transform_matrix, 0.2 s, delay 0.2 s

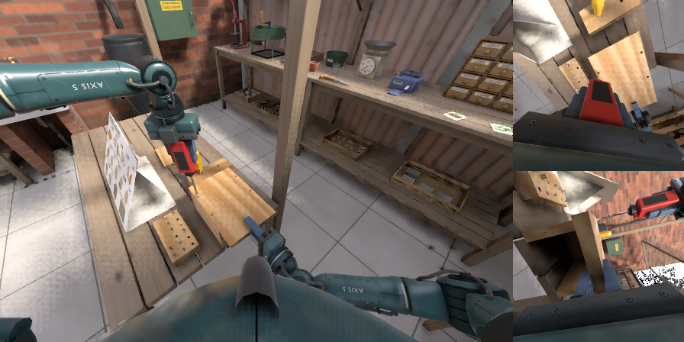R 403 24 130, 78 63 0, 0 0 100, 18. L 501 197 308, 0 0 -100, 0 -100 0, 42. Base. Head 0 44. Camera 110 0 633, 72 0 -69, 0 -100 0
right matrix: -0.631 0.003 0.776 0.403 0.776 0.003 0.631 0.024 0.000 1.000 -0.004 0.130; gripper: 0.018
left matrix: 1.000 0.002 -0.003 0.501 0.002 -1.000 -0.002 0.197 -0.003 0.002 -1.000 0.308; gripper: 0.042
base: 0.000 0.000 0.000
head: 0.000 0.768

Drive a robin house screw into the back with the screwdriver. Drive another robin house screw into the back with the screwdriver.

right matrix: -0.631 0.007 0.775 0.404 0.775 0.007 0.631 0.024 -0.001 1.000 -0.010 0.129; gripper: 0.000
left matrix: 1.000 -0.003 -0.005 0.501 -0.004 -1.000 -0.010 0.197 -0.005 0.010 -1.000 0.297; gripper: 0.032
